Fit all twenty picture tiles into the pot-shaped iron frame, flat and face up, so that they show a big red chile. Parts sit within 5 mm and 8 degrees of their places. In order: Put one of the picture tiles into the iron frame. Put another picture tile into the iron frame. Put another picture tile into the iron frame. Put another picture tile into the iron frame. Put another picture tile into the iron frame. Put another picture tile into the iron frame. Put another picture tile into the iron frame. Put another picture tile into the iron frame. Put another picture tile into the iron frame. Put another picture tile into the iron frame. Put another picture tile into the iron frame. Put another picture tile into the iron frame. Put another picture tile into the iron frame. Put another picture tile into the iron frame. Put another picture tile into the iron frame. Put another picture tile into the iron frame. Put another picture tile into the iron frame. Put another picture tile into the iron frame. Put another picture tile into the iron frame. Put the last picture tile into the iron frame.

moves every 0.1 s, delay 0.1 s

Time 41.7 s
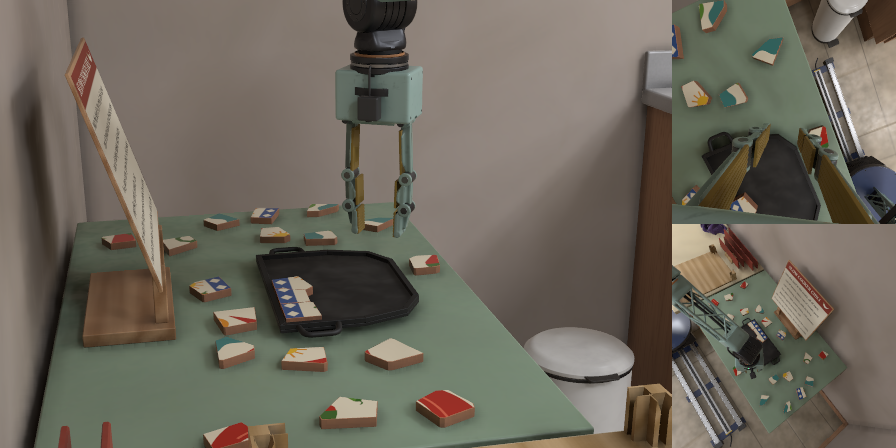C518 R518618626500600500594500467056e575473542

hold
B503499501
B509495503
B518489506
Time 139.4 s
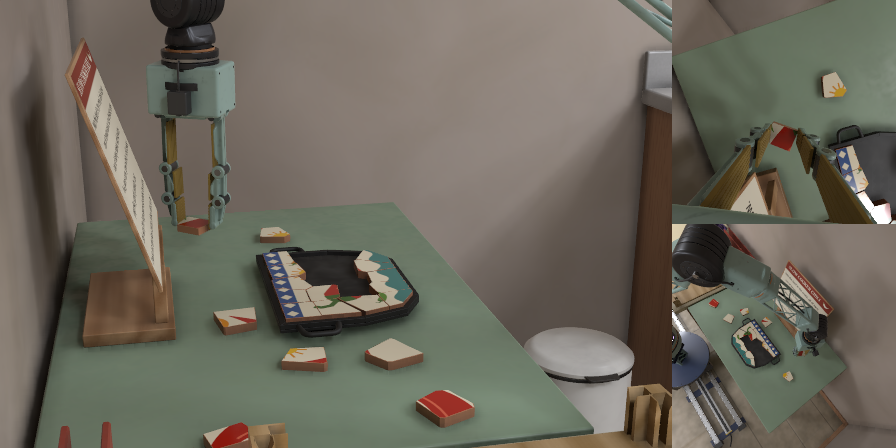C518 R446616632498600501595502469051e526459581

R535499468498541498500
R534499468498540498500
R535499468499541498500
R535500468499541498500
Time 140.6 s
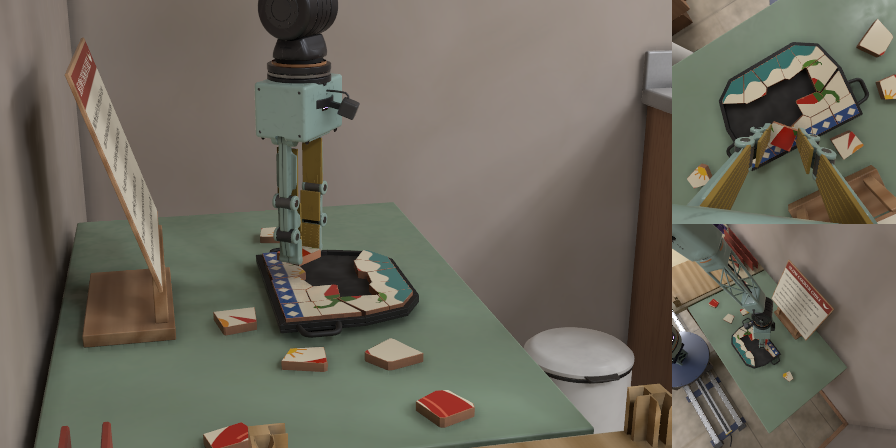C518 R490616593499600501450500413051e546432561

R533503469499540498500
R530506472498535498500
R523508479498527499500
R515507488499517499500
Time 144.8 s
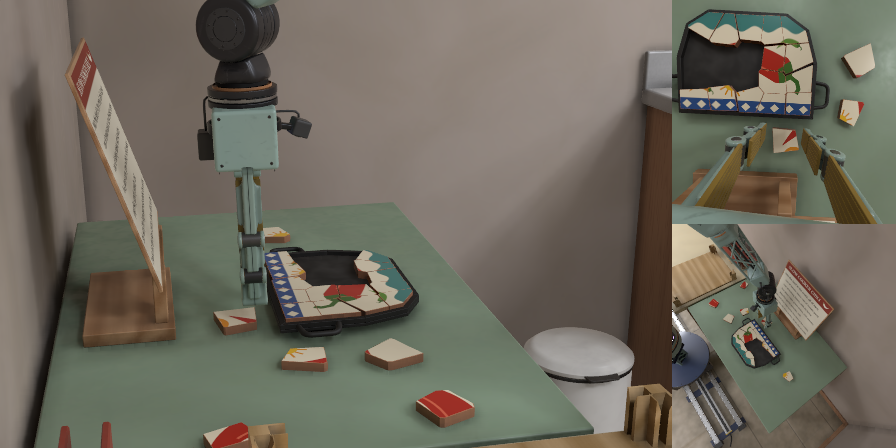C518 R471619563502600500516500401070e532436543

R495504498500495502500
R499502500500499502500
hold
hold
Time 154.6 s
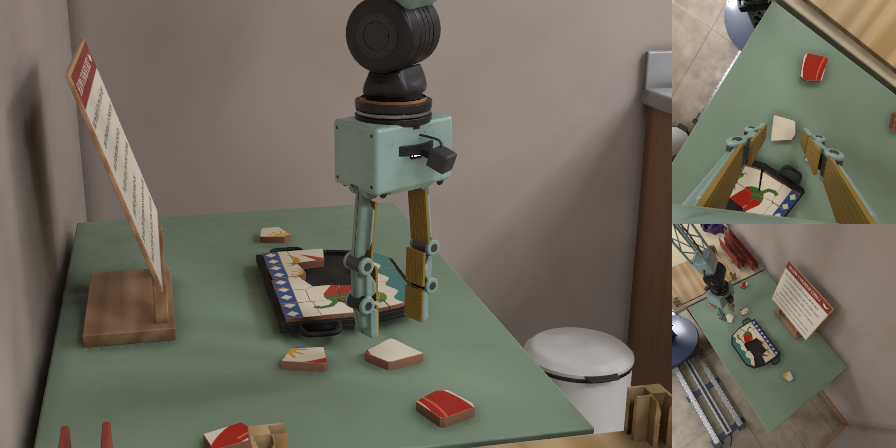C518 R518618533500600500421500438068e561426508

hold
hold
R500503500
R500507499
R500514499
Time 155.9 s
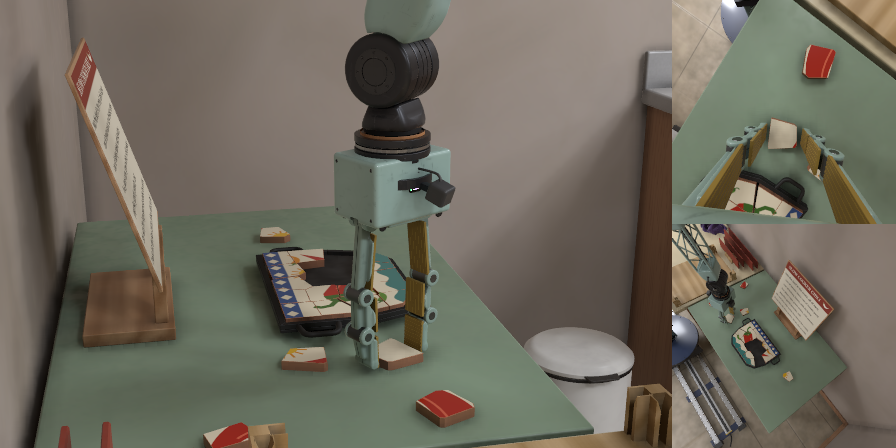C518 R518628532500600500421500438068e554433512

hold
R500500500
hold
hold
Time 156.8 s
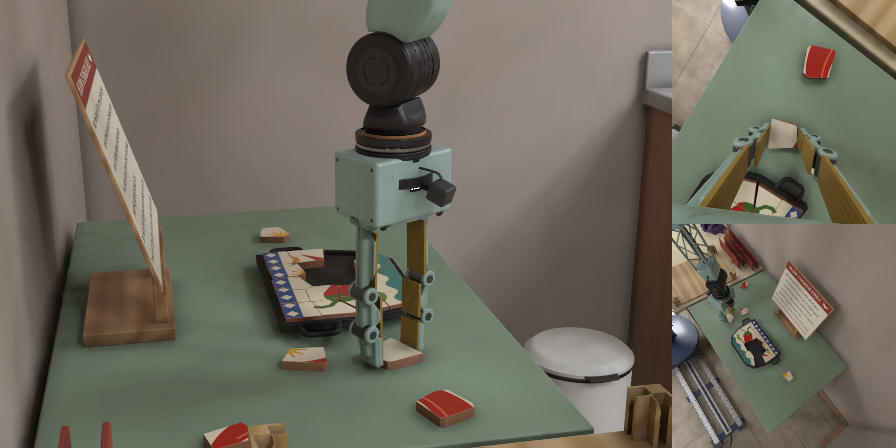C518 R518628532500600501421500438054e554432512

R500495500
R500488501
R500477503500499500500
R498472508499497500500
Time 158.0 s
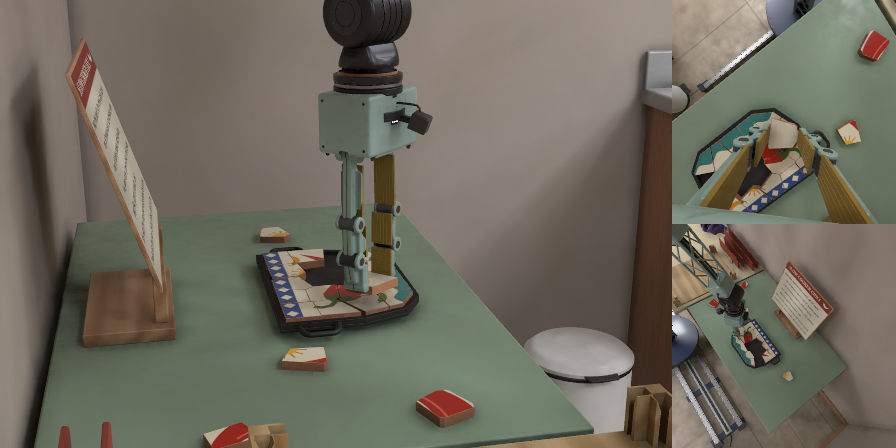C518 R511616572500600497449498414054e563436532

R488501567503483501500
R488501567503483501500
R489500563503484501500
R490501556503485501500
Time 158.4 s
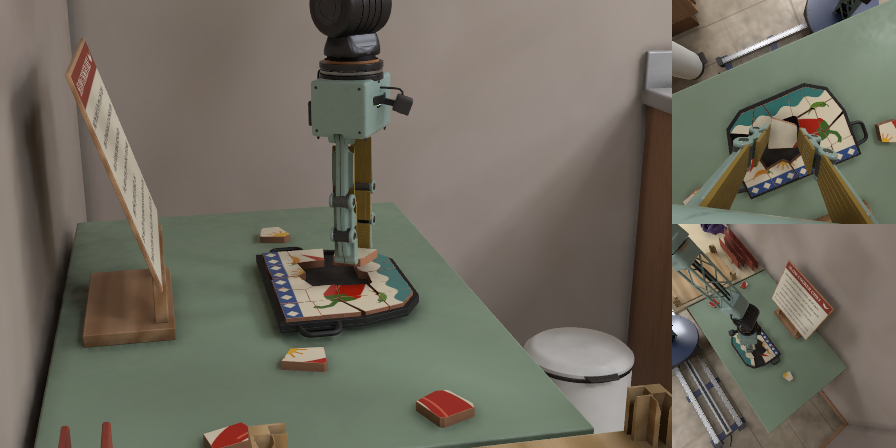C518 R507616596501600498469498405054e562443543

R492501543503489501500
R494502529503493501500
R497505515503496501500
R499507505
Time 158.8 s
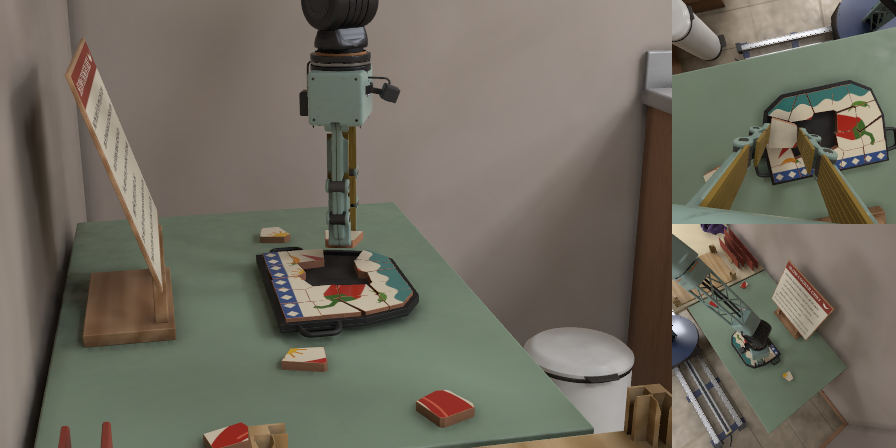C518 R503616614500600498485498401054e561451552

R500508500
R500507500
R500505500
R500503500
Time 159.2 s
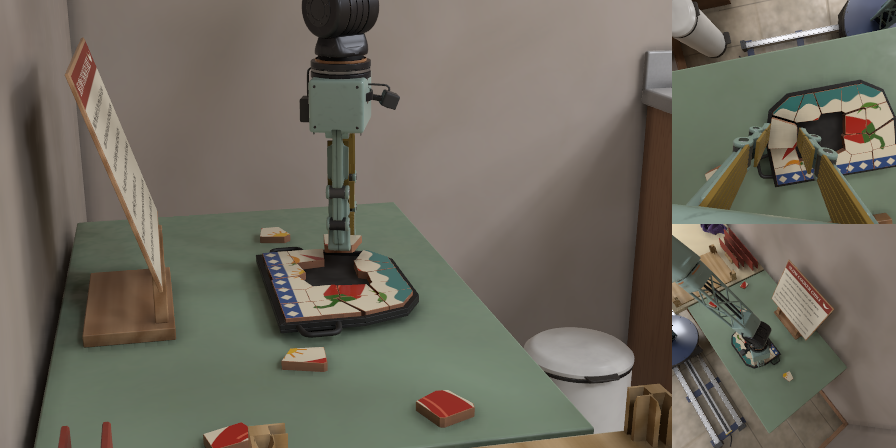C518 R503619616500600500487500401054e561452553

hold
hold
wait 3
R499500501
hold
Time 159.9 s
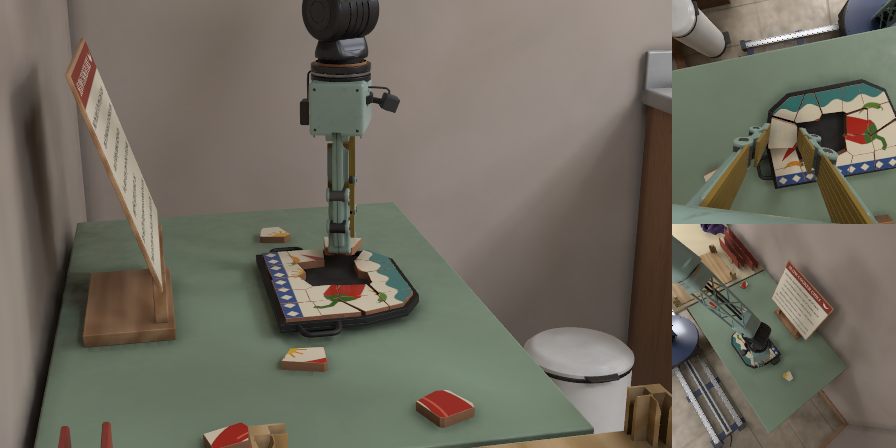C518 R503619616500600500487500401054e561453553

hold
hold
R501501500
R502503500
R501506500
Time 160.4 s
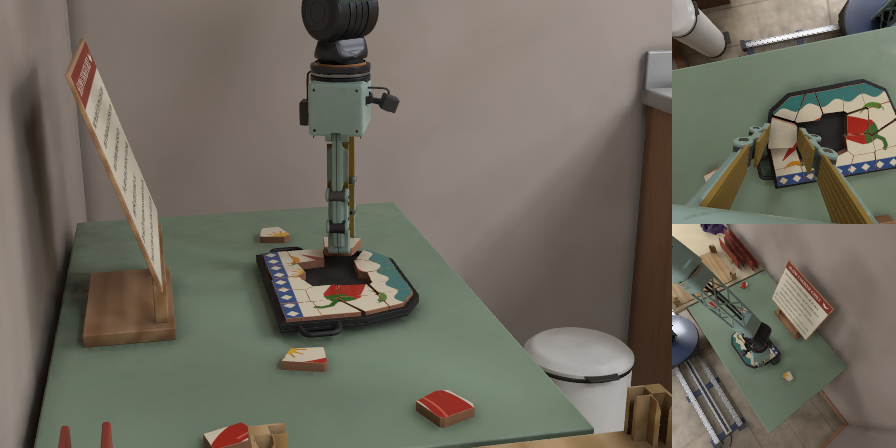C518 R503620616500600500487500401054e560453553

R500507500
R500508500
R500506500
R501505501
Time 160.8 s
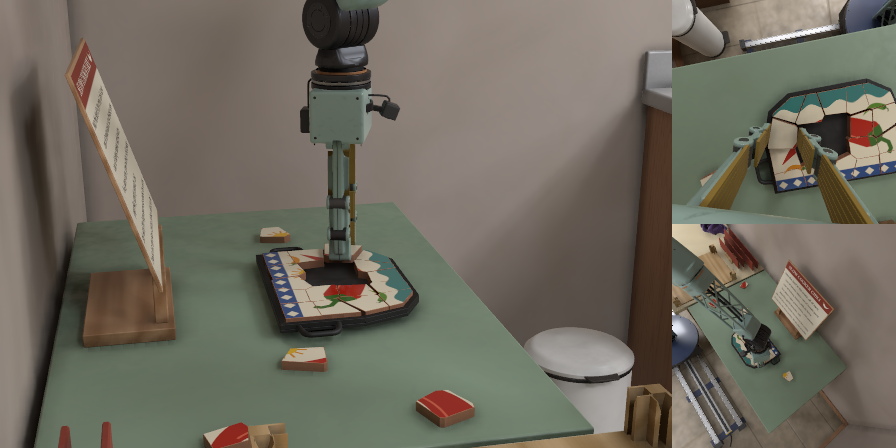C518 R503623616500600500487500401054e559455554

R502503501
R502503501
R501502501
hold
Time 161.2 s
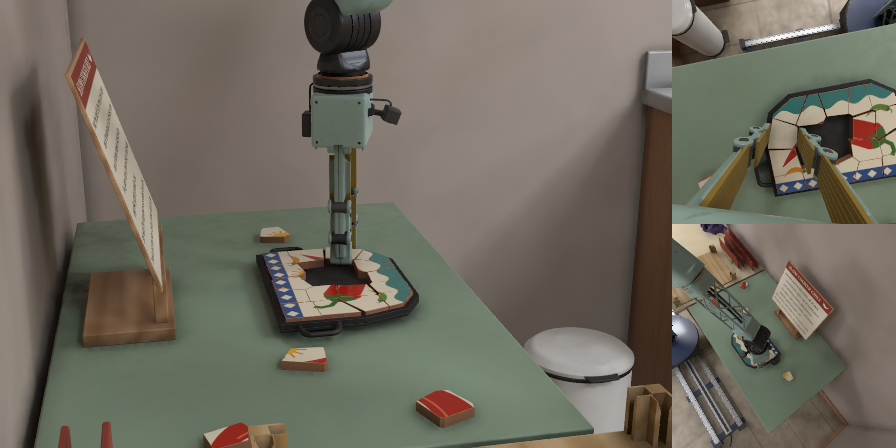C518 R504624616499600500487500401054e559456555

hold
R500501501500500500510
R500501501500500500506
hold
hold
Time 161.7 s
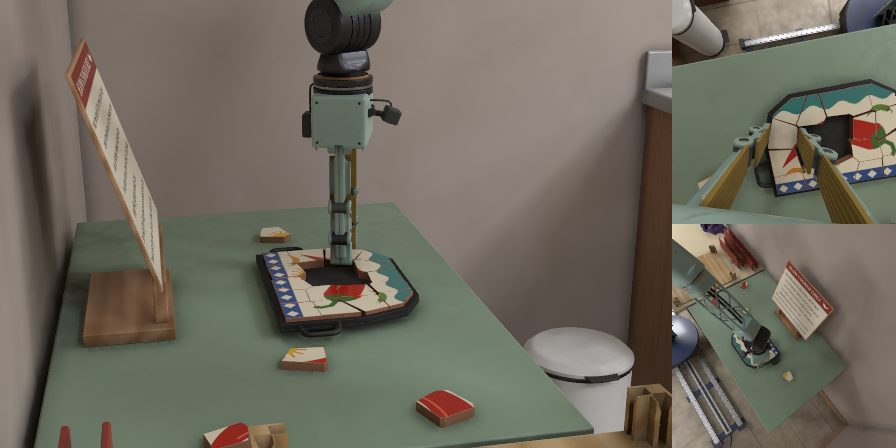C518 R504624616499600500487499401055e560456555

hold
hold
R500495499
R500489499500500500509
R500483497500502500500
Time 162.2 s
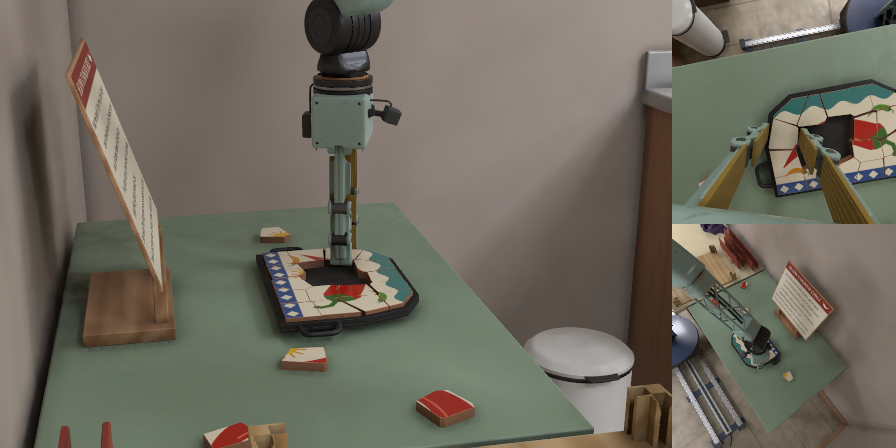C518 R504624617500600500487500401060e560456555

R499483492500505499500
R497489475500514499500
R494496458500523500500
R492499446500530500500
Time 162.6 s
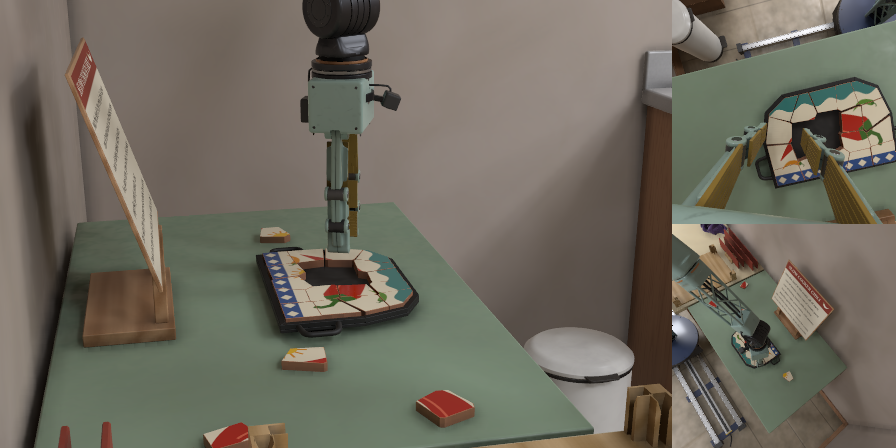C518 R503618610500600500473500404069e560449548

R491499441500533500500
R491500438499534499500
R492499438498534499500
R491500439498534500500
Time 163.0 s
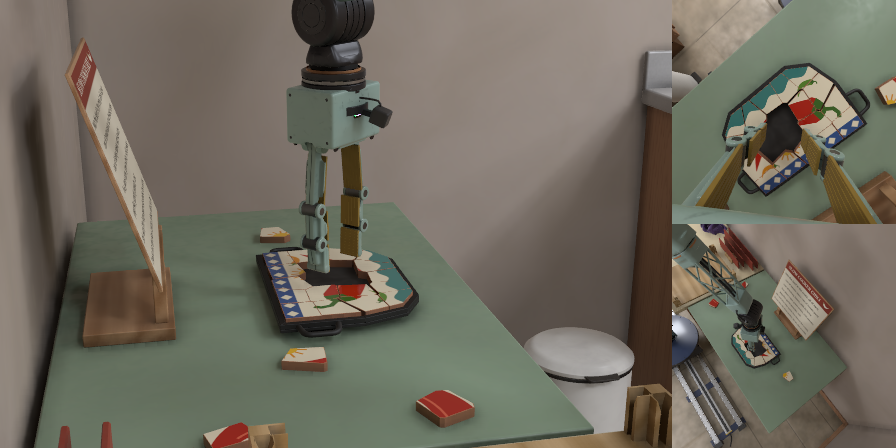C518 R500618585500600502432501426069e557442534

R491500439498534500500
R491500439498533500500
R491499441498533500500
R492500441498533500500
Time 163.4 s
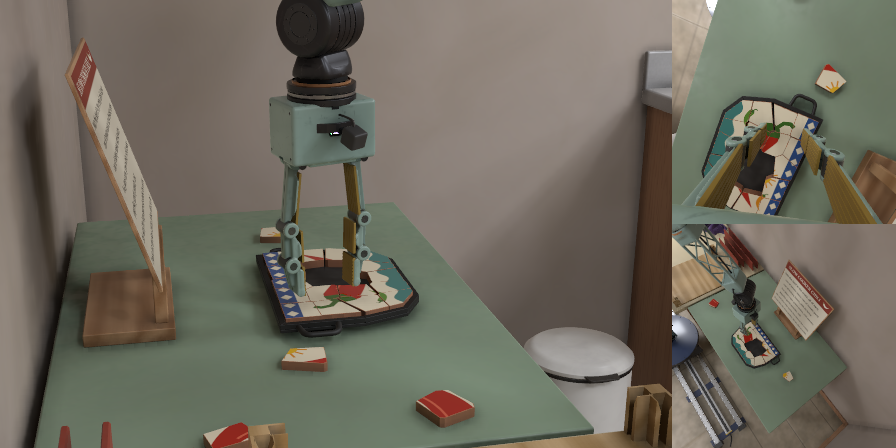C518 R496618560500600502406501467069e553437519

R492502441498533500500
R492503443498532500500
R493505454498526500500
R495507467498518500500
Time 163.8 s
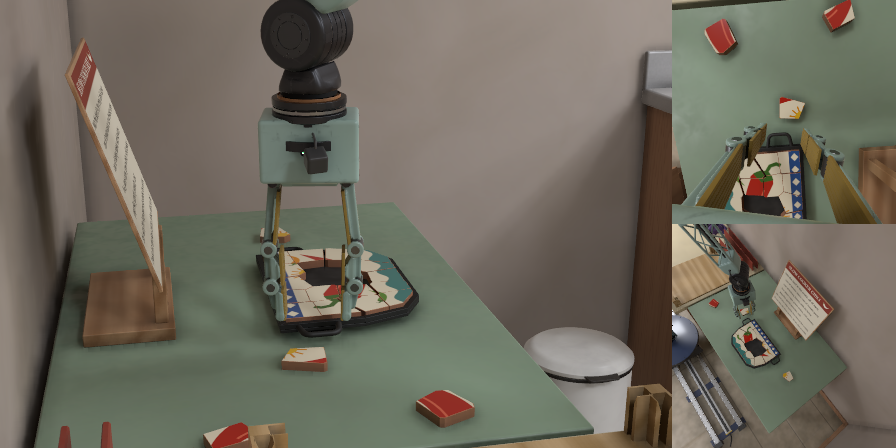C518 R493619537500600502401500513069e549434506

R498506483498509500500
R499504492498504500500
hold
R499502500
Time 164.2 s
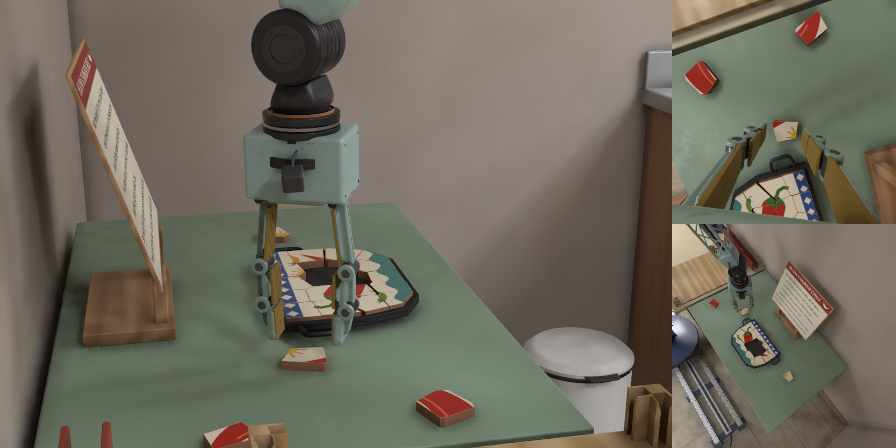C518 R492621530501600502403500525069e547435504

hold
hold
hold
hold
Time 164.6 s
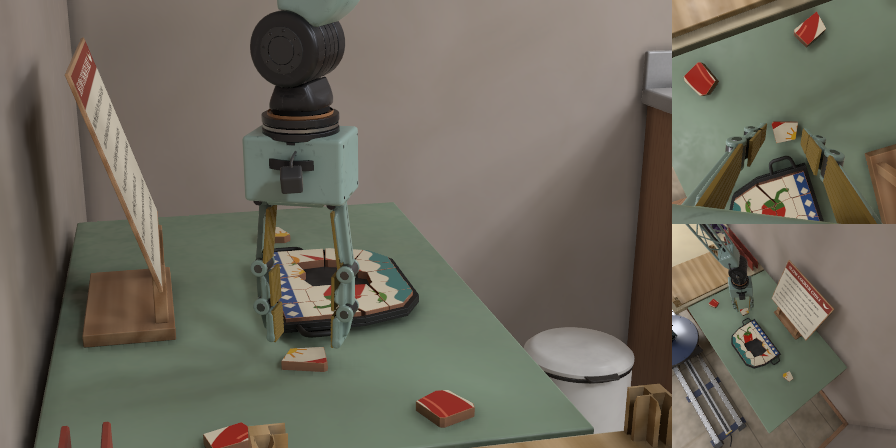C518 R492621530501600500403500526069e547435505

R500502500
R501504500
R501509500
R500513500500499501500
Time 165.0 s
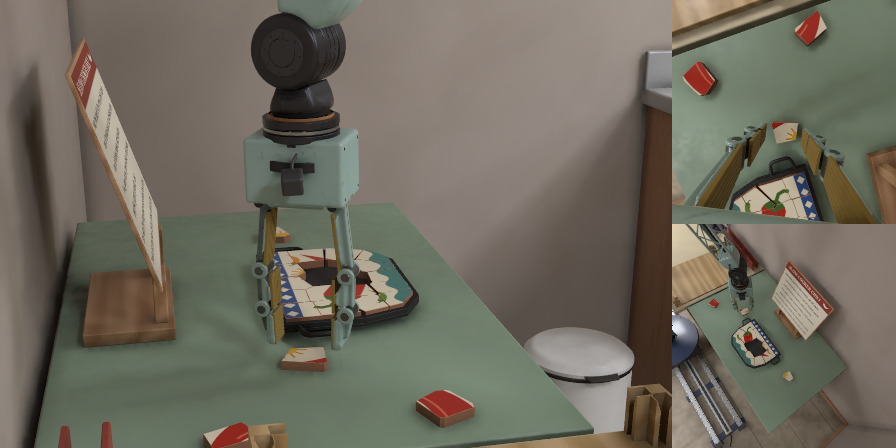C518 R492623530500600500403500525069e546436505

R500513500
R500510501
R500506500
R500504500
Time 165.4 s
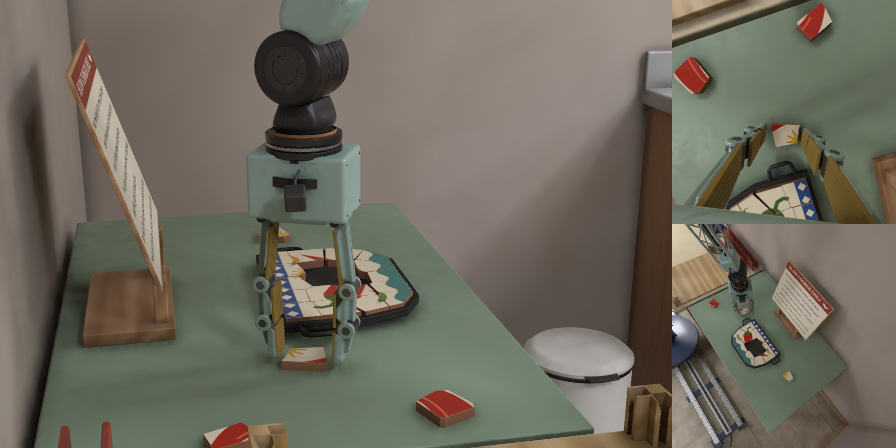C518 R492627530500600500403500525069e544438507

hold
hold
R500500500500500500483
hold
hold
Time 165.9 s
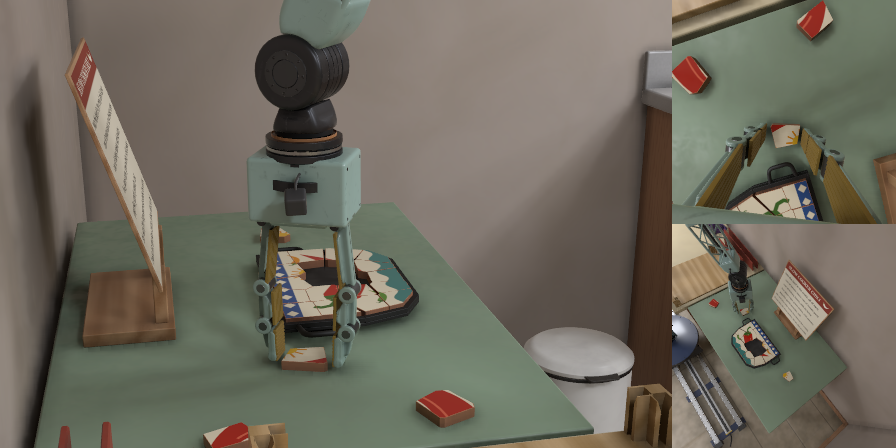C518 R492628530500600500403500525068e543439507

hold
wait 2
R499500500500500500496
hold
hold
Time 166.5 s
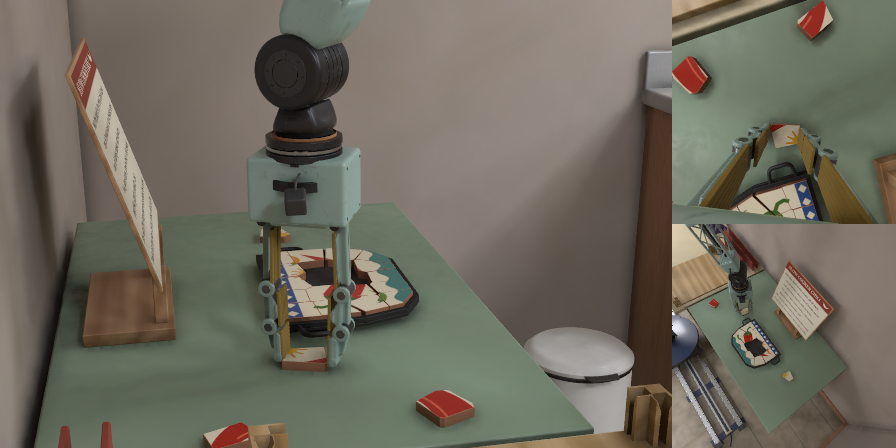C518 R492628530500600500403500525055e543439507

hold
R501494500
R501487501
R500477503500498500500
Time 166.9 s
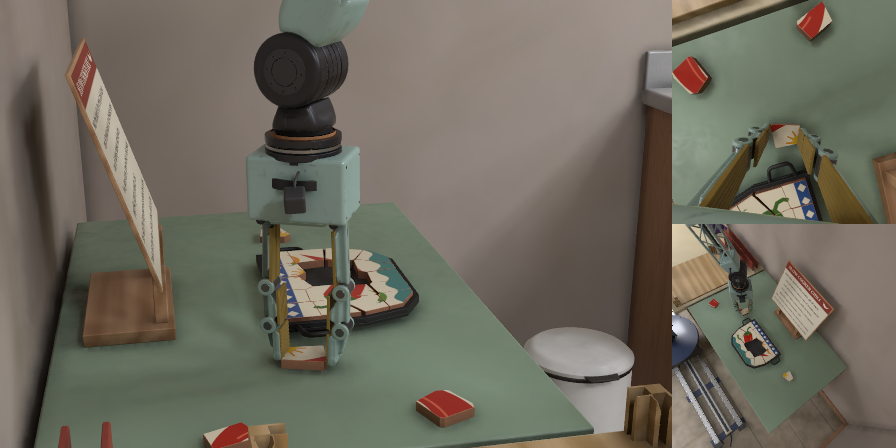C518 R492626530500600500403500525055e544439507

R500472508499494499500
R501476524499483499500
R501486540500473499500
R501496550500466500500
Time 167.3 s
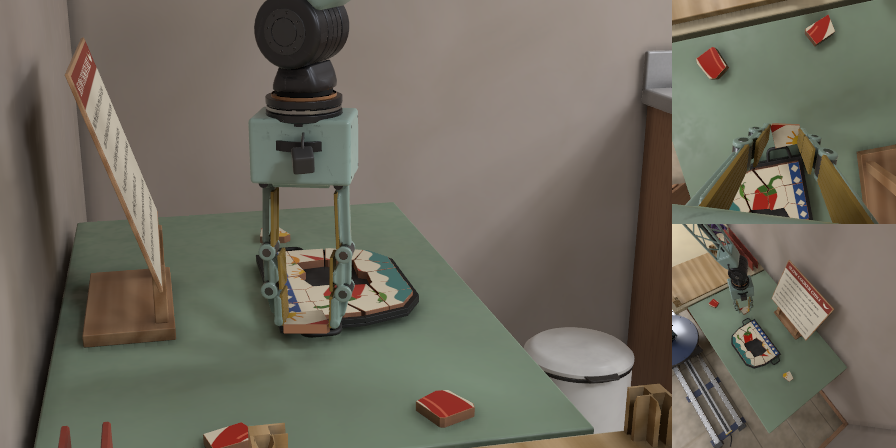C518 R492616539500600500400500502055e551434509

R502499551500465500500
R502501551501465501500
R502501551502465501500
R502500550502465500500
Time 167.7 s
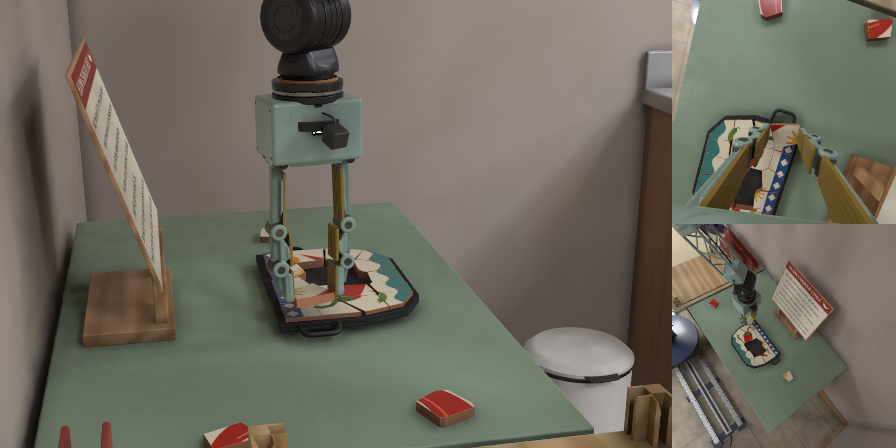C518 R493616557500600498409499459055e553437519

R502500551502465500500
R501501551502464500500
R502501552502463501500
R502502552502464501500
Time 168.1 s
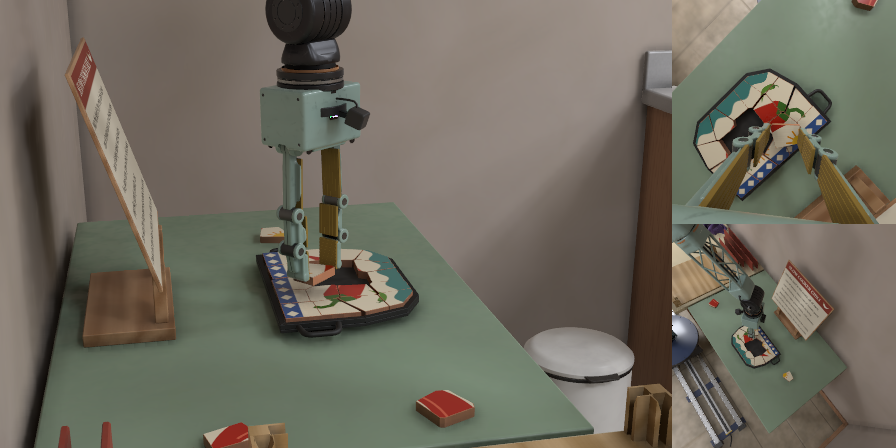C518 R493616581500600498447499415055e555443533

R502504553502464501500
R501505547502468500500
R501508538502474500500
R501508525502483501500
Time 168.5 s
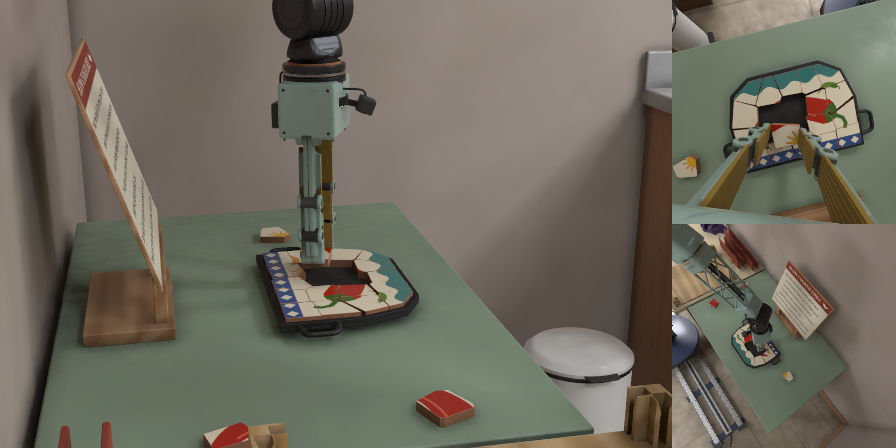C518 R494617598500600498485498401055e555449542

R501507512502491501500
R500503504
hold
hold
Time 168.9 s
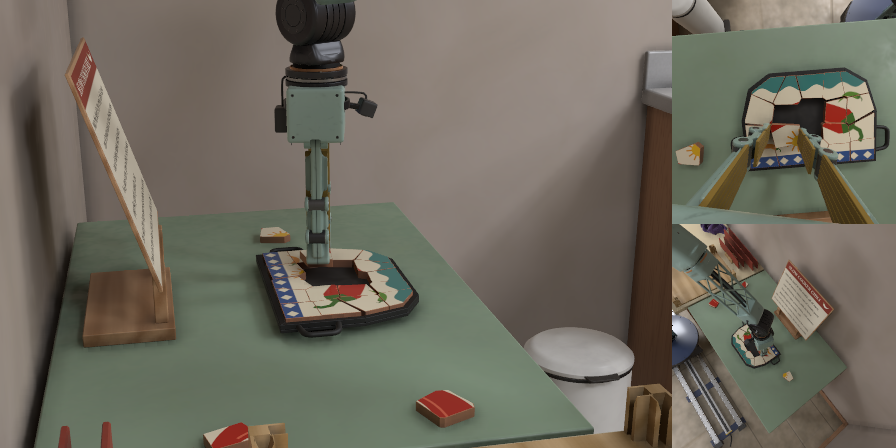C518 R494619604500600499497499400055e555452546

R500501499
hold
R499503500
R499504500
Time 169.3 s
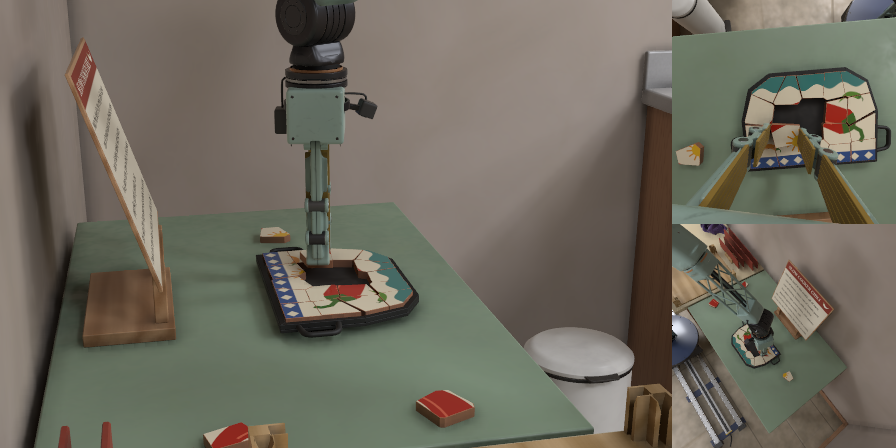C518 R494620603500600500497500400055e555452546

R500506500
R500506500
R500506500
R499505501
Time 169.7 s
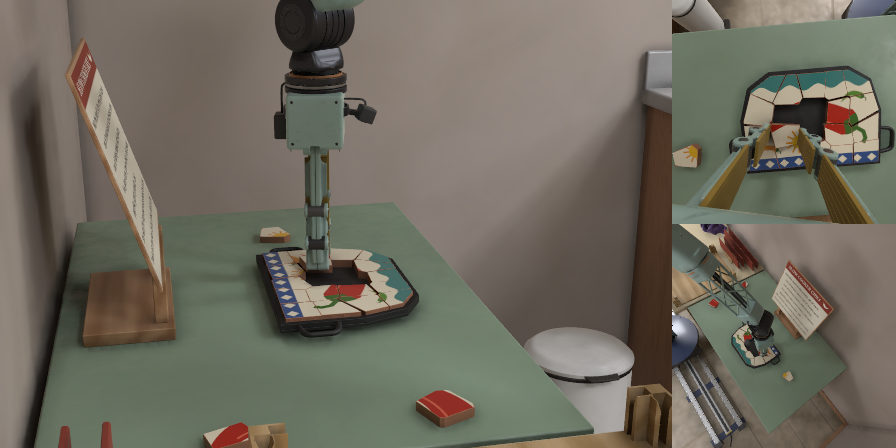C518 R494622603500600500497500400055e554453547

R498503502
R498501502
R499501501
hold
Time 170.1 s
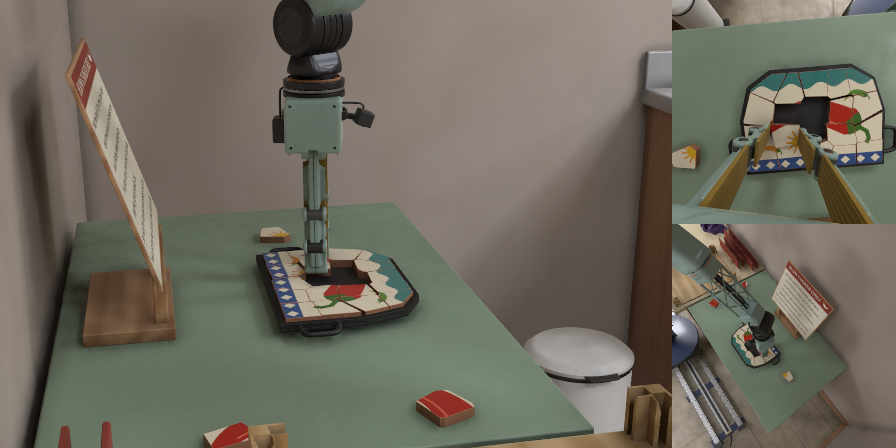C518 R493623604500600500497500400055e553454548

hold
R500501501500500500510
R500501501500500500506
hold
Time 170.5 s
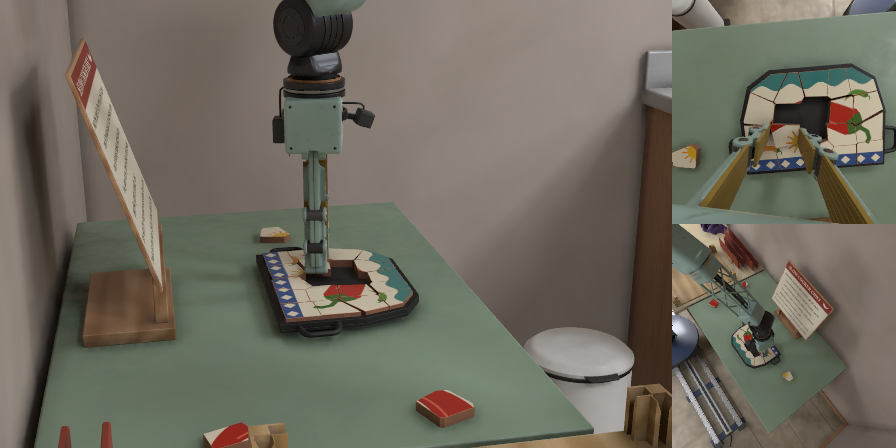C518 R493623604500600500497500400056e553454547

hold
R500500500
hold
hold
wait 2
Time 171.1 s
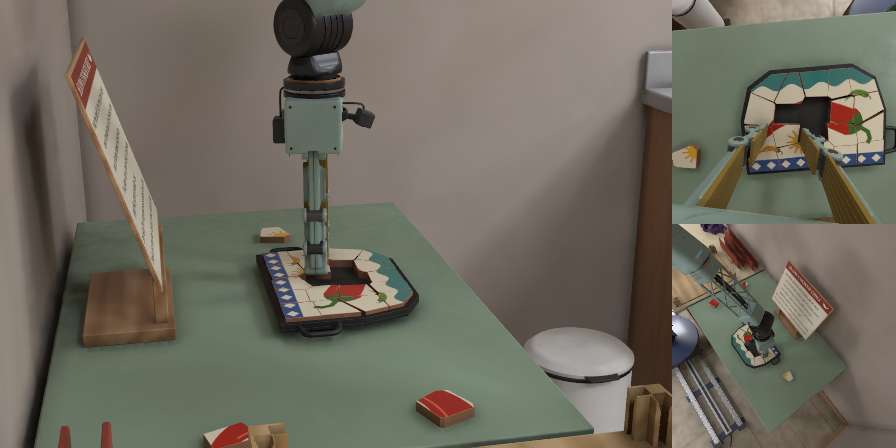C518 R493623604500600500497500400064e553454548

hold
hold
R500496500
R500491499500500500507
R499487497500498500500
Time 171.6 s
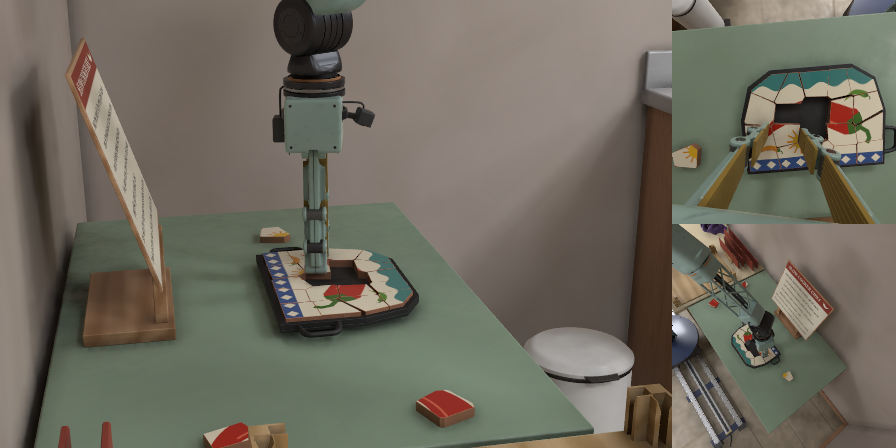C518 R493622604500600500497500400061e554454547

R498487491500496500500
R496491475500488500500
R493495457500480500500
R491499443500473499500
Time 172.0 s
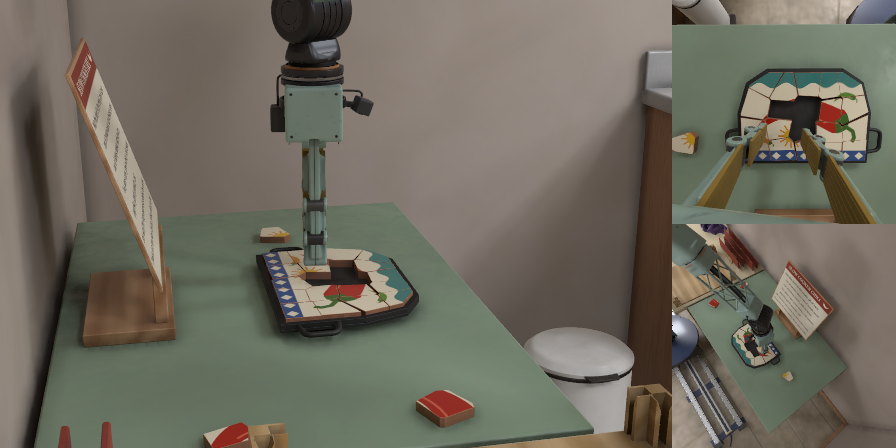C518 R492618597499600500509500400068e555450543

R490500436500470499500
R489500433499468499500
R490500432499468499500
R489500434498468500500
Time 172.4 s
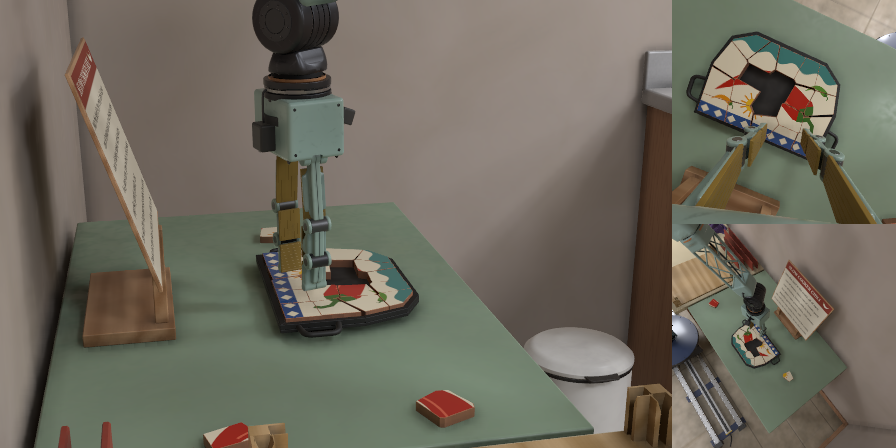C518 R488618571500600502550501413068e551443529

R490499433498468500500
R489500433498468500500
R489500432498468499500
R489500432498468499500
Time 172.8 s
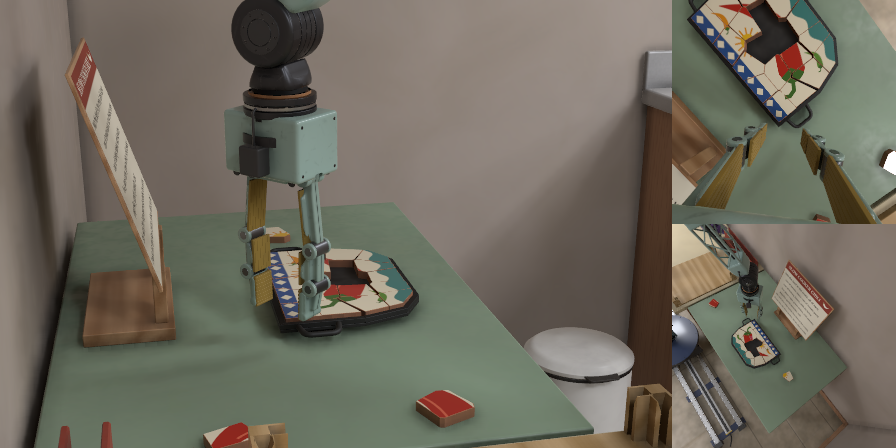C518 R483618540500600502586501450068e546438509

R489500433498469499500
R489500433497469500500
R489499433497468500500
R489500433498468500500
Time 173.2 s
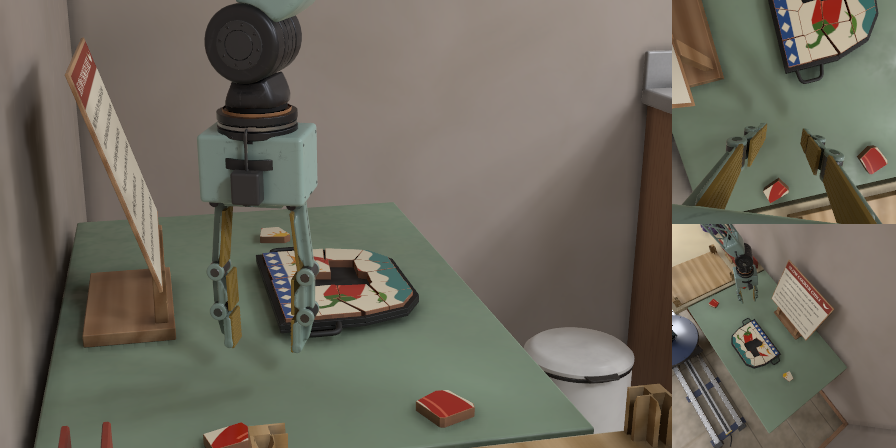C518 R479618516500600502599500487068e543436496

R489501434498469500500
R490503440498472500500
R491505448497475500500
R493507462497482500500
